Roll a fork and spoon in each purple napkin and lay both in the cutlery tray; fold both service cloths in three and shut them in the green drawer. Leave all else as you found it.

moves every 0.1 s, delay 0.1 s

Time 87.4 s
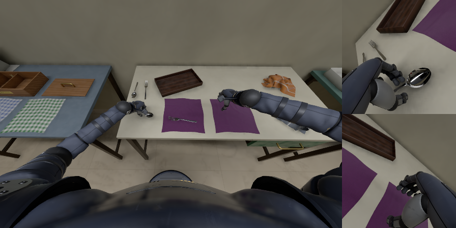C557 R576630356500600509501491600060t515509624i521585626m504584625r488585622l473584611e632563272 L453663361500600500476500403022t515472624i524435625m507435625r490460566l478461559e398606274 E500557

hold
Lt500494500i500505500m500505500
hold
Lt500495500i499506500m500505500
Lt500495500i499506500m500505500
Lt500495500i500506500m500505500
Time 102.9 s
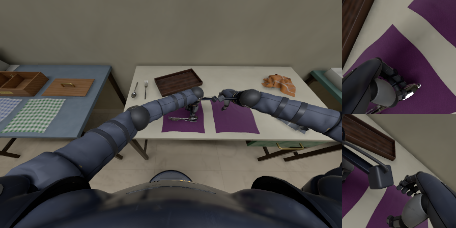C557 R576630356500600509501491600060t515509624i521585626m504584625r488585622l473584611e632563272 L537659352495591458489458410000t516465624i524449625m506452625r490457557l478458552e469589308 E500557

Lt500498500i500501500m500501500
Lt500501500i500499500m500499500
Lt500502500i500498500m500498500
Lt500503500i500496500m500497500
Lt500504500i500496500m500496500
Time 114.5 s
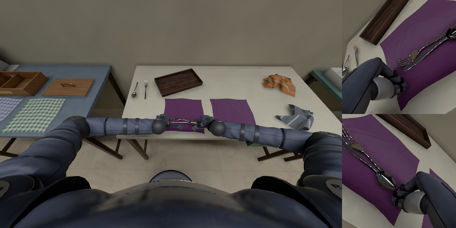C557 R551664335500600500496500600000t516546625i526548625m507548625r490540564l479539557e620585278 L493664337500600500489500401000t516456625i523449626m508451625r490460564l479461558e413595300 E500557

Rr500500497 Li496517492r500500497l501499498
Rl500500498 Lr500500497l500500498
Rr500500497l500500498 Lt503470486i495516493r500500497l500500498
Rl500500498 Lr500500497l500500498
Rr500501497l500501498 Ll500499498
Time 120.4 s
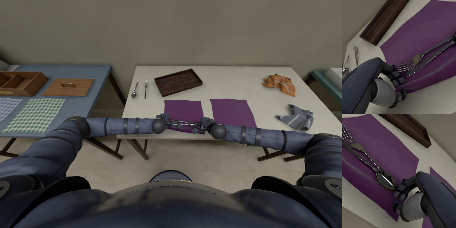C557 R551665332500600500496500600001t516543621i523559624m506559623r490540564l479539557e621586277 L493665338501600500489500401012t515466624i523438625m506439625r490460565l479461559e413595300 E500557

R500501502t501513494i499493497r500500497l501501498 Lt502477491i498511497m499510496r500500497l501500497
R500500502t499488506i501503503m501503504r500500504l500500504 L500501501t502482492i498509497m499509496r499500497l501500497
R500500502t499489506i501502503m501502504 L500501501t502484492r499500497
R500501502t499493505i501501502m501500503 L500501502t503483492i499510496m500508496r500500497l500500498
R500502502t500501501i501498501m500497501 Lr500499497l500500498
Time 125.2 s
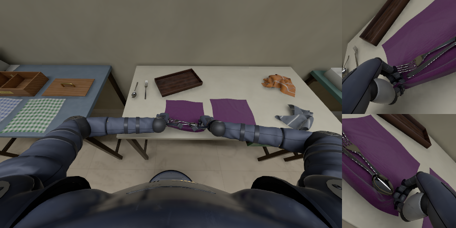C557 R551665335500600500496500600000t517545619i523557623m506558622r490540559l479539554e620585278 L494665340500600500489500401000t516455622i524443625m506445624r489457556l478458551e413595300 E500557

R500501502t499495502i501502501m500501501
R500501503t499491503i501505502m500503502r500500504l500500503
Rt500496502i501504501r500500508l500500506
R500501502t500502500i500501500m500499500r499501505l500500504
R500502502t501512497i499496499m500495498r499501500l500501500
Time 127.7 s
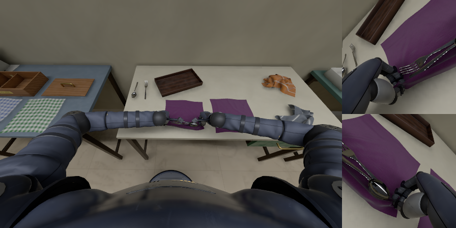C557 R551661338500599489497511599000t516544622i523555625m506553623r490543556l478542551e619582282 L493661340499599489490489401000t516454622i524443625m506445624r489457556l478458551e414591303 E500557

R501494505490500499500 L500494505491500501500
R500496505488500499500 L500496506488500501500
R500497506487500499500 L501497507487500501500
R500497508487500499500 L500497509487500501500
R500497509487500500500 L500497509486500501500
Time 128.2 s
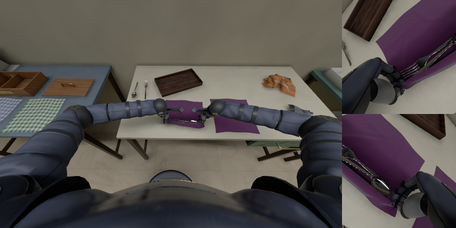C557 R552658340502595468497532595000t516544622i523555625m506553623r490543556l478542551e616578288 L493658343497595469490469406000t516454622i524443625m506445624r489457556l478458551e417588307 E500557

R500498509486500500500e487494517 L500498510486500502500
R500499510486500499500 L501499511487500502500
R501499511487500499500 L501499512487500501500
R501500512487500499500 L501499513487500501500
R500500513487500499500 L501500512487500502500
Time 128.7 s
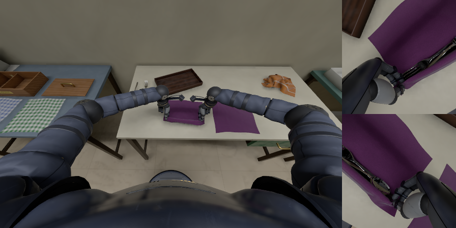C557 R552657345502583445497555583000t516544622i523555625m506553623r490543556l478542551e609577298 L494657348494583445491445417000t516454622i524443625m506445624r489457556l478458551e426585312 E500557

R500500509491500500500 L501500509491500501500
R500500503496500500500 L500500504
hold
hold
L499500499500500500500
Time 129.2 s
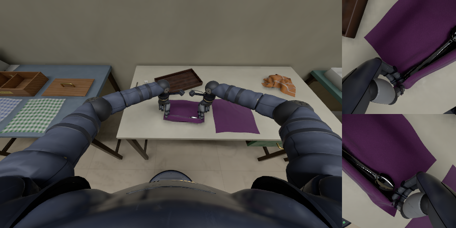C557 R552656348502576436497565576000t516544622i523555625m506553623r490543556l478542551e602577303 L494656351493577436492436424000t516454622i524443625m506445624r489457556l478458551e433584314 E500557

hold
hold
hold
hold
R500501503498500500500 L500501503498500500500
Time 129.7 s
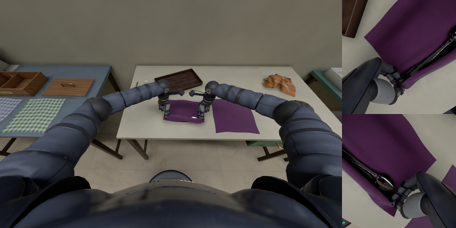C557 R552657348502577436497564577000t516544622i523555625m506553623r490543556l478542551e602577302 L494657350493577436492436424000t516454622i524443625m506445624r489457556l478458551e433584314 E500557

R500503507495500500500 L500504507497500500500
R500505509494500500500 L501505508496500501500
R500505509495500500500 L501504508496500501500
R500505508495500499500 L501504508496500500500
R500504507495500499500 L500504507496500500500
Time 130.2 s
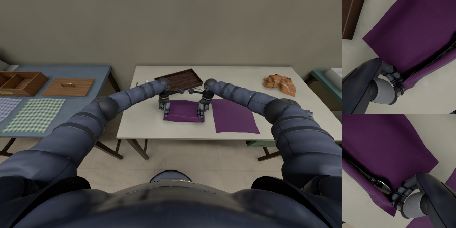C557 R552658351502570429498571570000t516544622i523555625m506553623r490543556l478542551e596579305 L494658354493572431493431428000t516454622i524443625m506445624r489457556l478458551e440584314 E500557

R499504508495500500500 L500504507497500501500
R499504507495500500500 L500504507497500501500t502483492i498510496m499509496
R500503504 L501503504498500500500t501491497i498506498m500505498
R500501501499500500500 Lt500495498i499505499m500504499
L500500499
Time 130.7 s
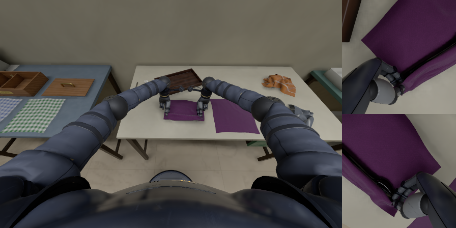C557 R552660354502565424498576565000t516544622i523555625m506553623r490543556l478542551e587580309 L494660357492568427493427432000t516455622i524443625m506445624r489457556l478458551e450584315 E500557

Lt500494497
hold
hold
Lt500492498
hold
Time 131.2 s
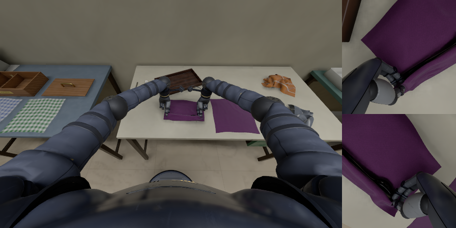C557 R552660354502565424498576564000t516544622i523555625m506553623r490543556l478542551e587581310 L494660357492568427493427432000t516456622i524444625m506446624r489457556l478458551e449584315 E500557

hold
Li499505498m500504498
Rt502520490i498489495 Lt500494497m500504498
Rt501508496i499496498m500499498r500500503l500499501 Lt500502499i499500499m500498499r500501503l500501501
Rt499491501i500507500m500510501r500499504l501498505 Lt499513501i500493500m500491500r500501504l501502506
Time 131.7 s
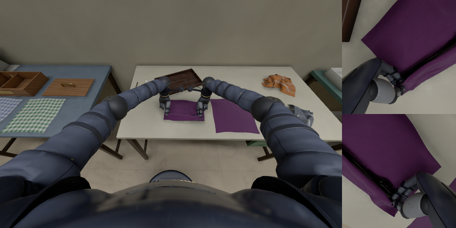C557 R552660354502565424498576565000t516544622i524555625m506553623r490543556l478542551e587581310 L494660357492568427493427432000t516456623i524444625m506445625r490457556l478458551e449584315 E500557

Rt499482502i500511501m501514502r500498508 Lt499517502i501489501m500488501r500502508l501502505
Rt499480503i500512501m501514503r500499504 Lt499515502i500490501r500501504
Rt499488501i500507500m500507501l500500502 Lt500508501l500500502
Rt500496500i500502500m500502500r500500502l500500502 Lr500500502
Lr500501503l500500502
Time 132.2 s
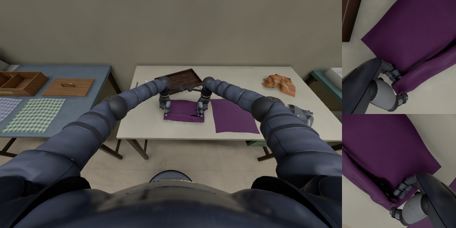C557 R552660354502565424498576565026t515526624i524568625m506568625r490541563l478540556e587581310 L494660357492568427493427432025t515473624i524433626m506433625r490459563l478460557e449584315 E500557

Rr500500502l500500502 Lr500500502
Rr500500502 Lr500500502l501500502
hold
Rr500499501l501500501
hold
R500499502l501499501 L500499502
R500498508 L500498507
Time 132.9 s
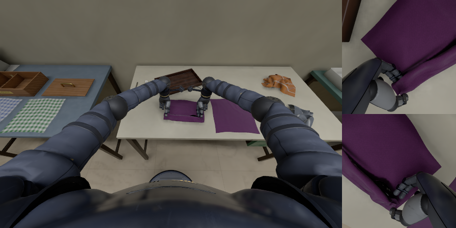C557 R552660354502565424498576565027t515526624i524568625m506567625r490540566l479540559e587580310 L494660357492568427493427432026t515474625i524433626m506433625r490460566l479461559e449584315 E500557

R500497512 L500497511
R500497512 L500497512
R500496512 L500496512
R500496511 L500496512
R500496509501499500500 L500496511501500500500
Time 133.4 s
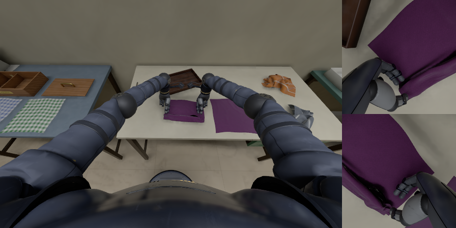C557 R552658361502564424498576564027t515526624i524568625m506568625r490540566l479539560e580580312 L494658363493568427493427432026t515474625i524432626m506433625r490460566l479461559e459580315 E500557

R500495507505500500500 L501496508504500500500
R500495505508500500500 L500496505507500500500
R500496504509500500500 L497497503508500499500
R499495504510500500500e522493495 L498495504510500499500e463501504
R501493505513500501500 L500493506512500499500e466497503
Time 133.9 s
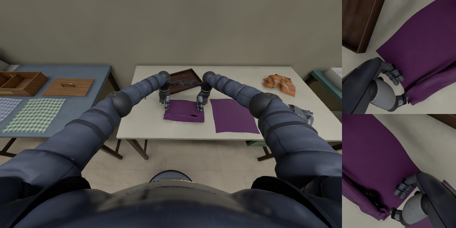C557 R552656364503573432498568573027t515526624i524568625m506568625r490540566l479539560e584578312 L494657367493576435492435425026t515474625i524432626m506433625r490460566l479461559e455580316 E500557

R503492505516500501500 L502492508514500498500
R504492506517500501500 L502491508515500498500
R503491506517500501500 L501491508515500498500
R502491505517500501500 L500491508515500498500
R501492503513500501500 L500493506512500499500
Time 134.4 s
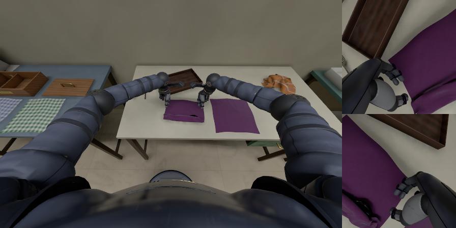C557 R553652369502591458497542591027t515526624i524568625m506568625r490540566l479539560e598574306 L495652372495591458490458410026t515474625i524432626m506433625r490460566l479461559e438578317 E500557

R501496501 L501496503
R501500500502500500500
L501500500500500500500
hold
hold
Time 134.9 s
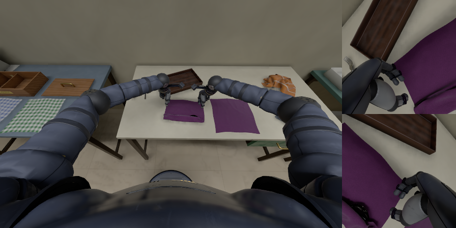C557 R554651370501594466497534594027t515526624i524568625m506568625r490540566l479539560e603574303 L495651374496594466490466407026t515474625i524432626m506433625r490460566l479461559e434578317 E500557

R501504508504501500500 L501505510505500499500m500499500
R502510516509503500500 L504511520510501498500
R503513517511503500500 L505513521511501499500
R503512515512503500500 L505512520511501499500
R502510513512503500500 L504510517512501499500
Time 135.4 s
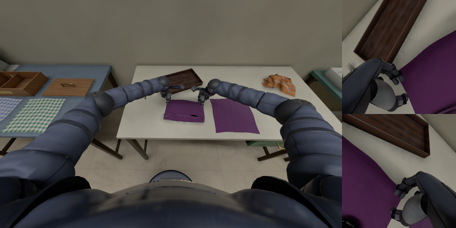C557 R555655376500598479500521598027t515526624i524568625m506568625r490540566l479539560e602576303 L497656382497598479488479403027t515474625i524432626m506432625r490460566l479461559e437580316 E500557

R501510510511503500500e499506497 L503509513512501499500
R501509506511503500500 L501509509512501498500
R500509504511502500500 L501509505511501498500
R500508502507501500500 L500509502
R500507500 L500508501502500500500e503501500
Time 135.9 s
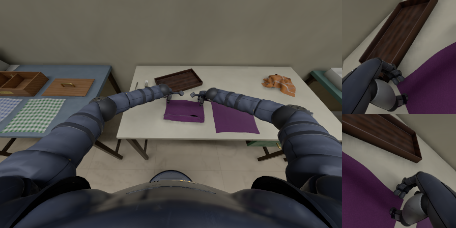C557 R555661381500600499505501600027t515526624i524568625m506568625r490540566l479539560e602581300 L498661388500600499486499401027t515474625i524432626m506432625r490460566l479461559e438584314 E500557

R500507501 L500507501
R500507501 L500506500
R500506500 L500506500
R500505499 L500505500
hold
